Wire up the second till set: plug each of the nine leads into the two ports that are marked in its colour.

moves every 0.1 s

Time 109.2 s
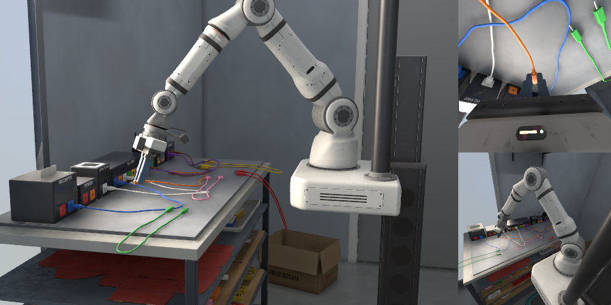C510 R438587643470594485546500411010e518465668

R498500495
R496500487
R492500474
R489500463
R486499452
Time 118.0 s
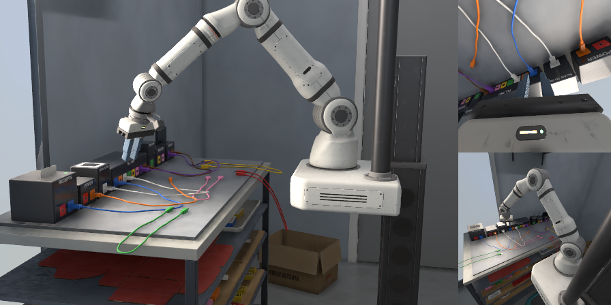C510 R427576680473594522437500423023e515466675

R529500553500523500500
R529500553500523500500
R529500553500523499500
R528500553500523499500
R528500553500522499500
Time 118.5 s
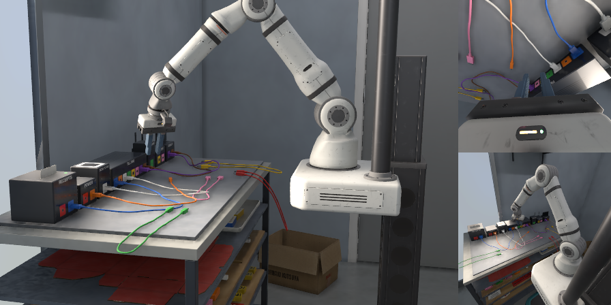C510 R441576706484594531412500453023e521461685

R528503551500522500500
R525515545500520500500
R521528537500516500500
R512535522500509499500
R505532509500504500500
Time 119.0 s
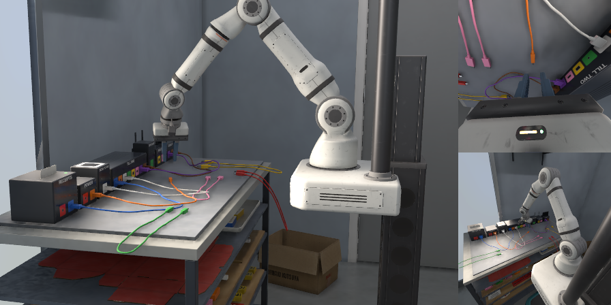C510 R451587724493594533402500478023e519463694

R501523501
R500514500
R500506500
R500502500
hold
R500500500
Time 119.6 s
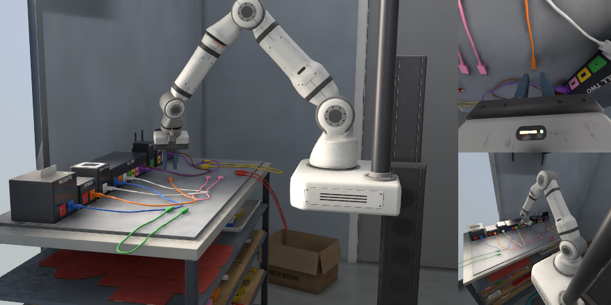C510 R451593724492594533402500479023e515466695

hold
hold
R501505497500502500500
R502510495500505500500
R502519495500505499500
R502524497
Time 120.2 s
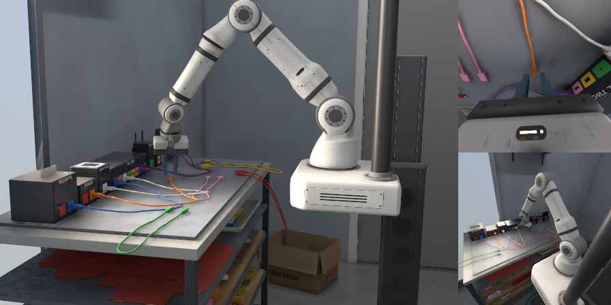C510 R452598723495594534401501484023e512469694

R501522498500501500500
R501514499
R500506499
hold
R500502500500500500477
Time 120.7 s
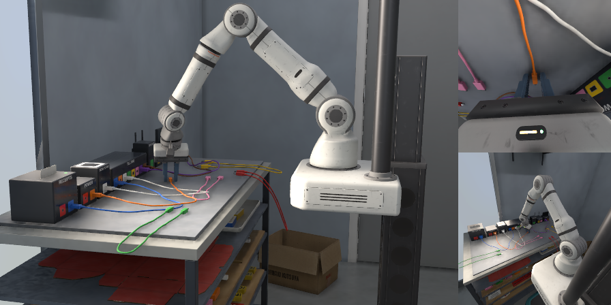C510 R452603722495594534401500484023e509472695

hold
hold
hold
R498502500
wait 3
R498496500
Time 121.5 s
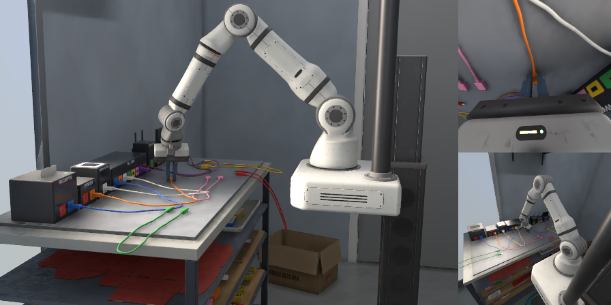C510 R452603722495594534401501484010e509472695

R498489500
R500474500
R501461500
R500450499
R499448497500497500500
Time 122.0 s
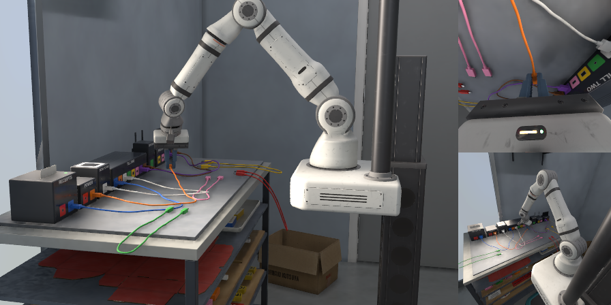C510 R452589722494594534401500484010e517464693

R494458489500486500500
R489473479500475500500
R485488473501469499500
R484496471501467500500
R484500470501466500500
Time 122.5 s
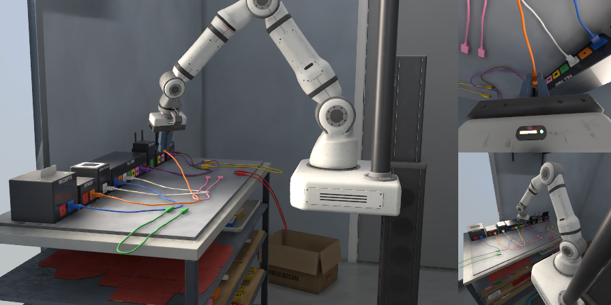C510 R446576712482594530415501447010e525458689

R485500470500465501500
R484500470500465501500
R484501472500466501500
R481509473500467500500
R477520476500470500500
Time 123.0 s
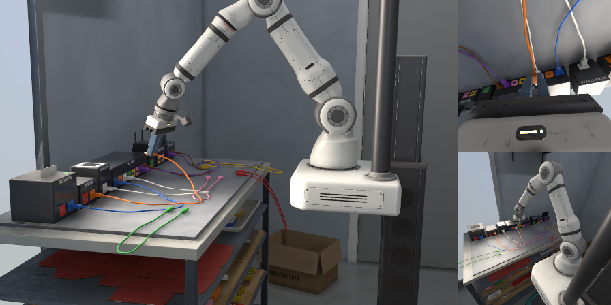C510 R438577698467593515460500409010e524458687

R474534486500479500500
R476543496500490500500
R481540502500497500500
R486530503
R492517502
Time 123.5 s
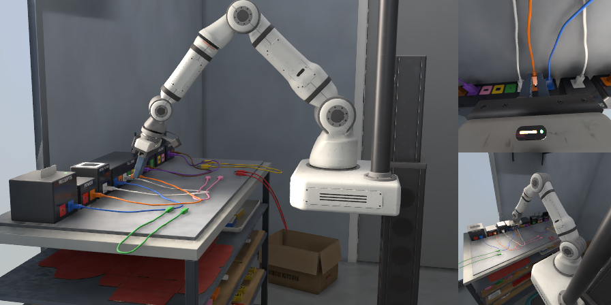C510 R427595695466594508478500402010e510470687

R496510501
R498504500
R499502500
hold
hold
hold
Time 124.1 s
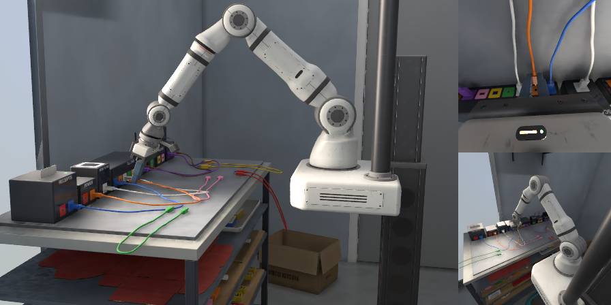C510 R426598695465593508478500402010e507473688

R496500501
R492500503
R489500504
R489500503
R490500502
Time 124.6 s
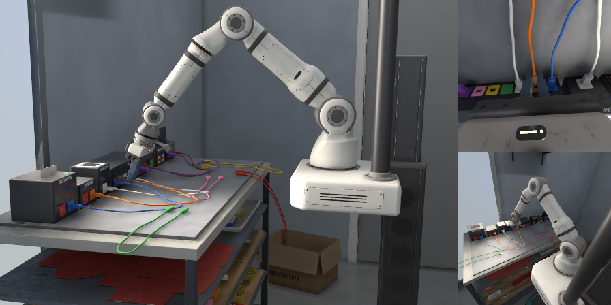C510 R422598696466594508478500402010e506475688

R489500502500500501500
R489499503
R489499503500500502500
R486500504501500503500
R487501503501500504500
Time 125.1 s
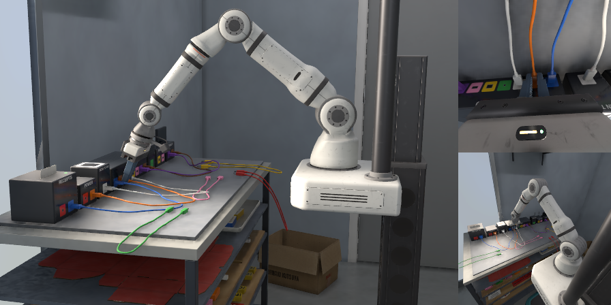C510 R418598697465593508478500402010e504477689

hold
hold
R493501502500500502500
R496500501500500501500
R499500501
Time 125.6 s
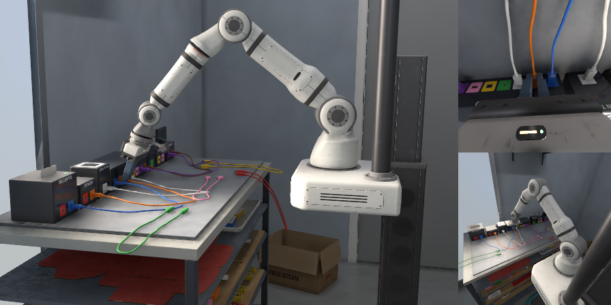C510 R418598697465593508478500402010e504477689

R501500500500500500500
R502500500
R503500500
R503500500500500499500
hold
hold
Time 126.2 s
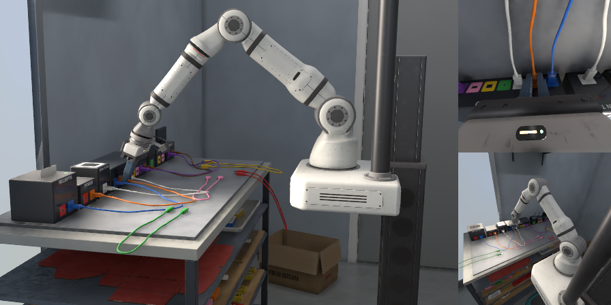C510 R418598697465593508478500402010e504476689

R502500500
R501500500500500499510
R500500500500500499507
hold
R500500500
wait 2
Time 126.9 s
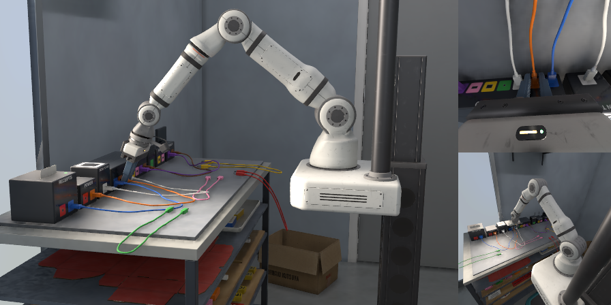C510 R418598697466594508478500402017e504477689

R501493500
R502485500
R504471499
R508460500500501500500
R516455504500506500500
